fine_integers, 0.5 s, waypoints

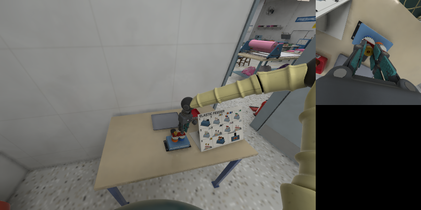R 658 -209 181, 0 0 -100, -40 92 0, 22. Camera 138 -5 786, 81 -3 -59, -4 -100 0
65754,-20863,18101,6371,-30743,-55,2172

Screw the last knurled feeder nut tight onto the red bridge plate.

65969,-21038,17668,6924,-30693,104,1189
